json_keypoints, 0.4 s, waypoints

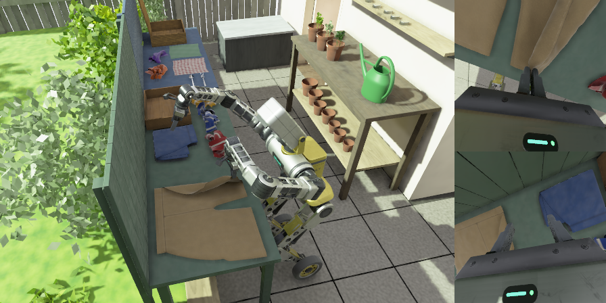R 548 -351 1105, 43 -14 -89, -31 -95 0, 68. L 333 -48 928, 0 1 -100, 4 -100 -1, 4. Base. Camera 746 1028 2112, -25 -70 -66, -93 36 -3
{"right": {"points": [496.6, -335.2, 1212.3, 561.3, -309.4, 1105.1, 534.2, -393.4, 1104.9]}, "left": {"points": [333.1, -49.1, 1047.5, 334.0, -60.3, 927.4, 333.0, -36.2, 927.6]}, "base": [0.0, 0.0, 0.000]}

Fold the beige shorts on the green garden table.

{"right": {"points": [531.7, -277.9, 1164.5, 595.8, -259.2, 1058.8, 577.0, -326.9, 1058.7]}, "left": {"points": [333.0, -49.1, 1047.7, 333.8, -58.3, 927.6, 333.0, -38.3, 927.7]}, "base": [0.0, -0.1, 0.000]}
